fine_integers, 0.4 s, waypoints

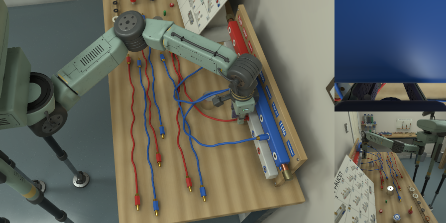R 828 -60 65, 15 0 -99, -1 -100 0, 14. Base. Camera 515 -519 935, 8 51 -86, 99 -16 0
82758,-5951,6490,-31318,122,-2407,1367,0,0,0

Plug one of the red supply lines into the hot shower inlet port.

82659,-5934,6591,-31320,125,-2405,2587,-22,-1,-1
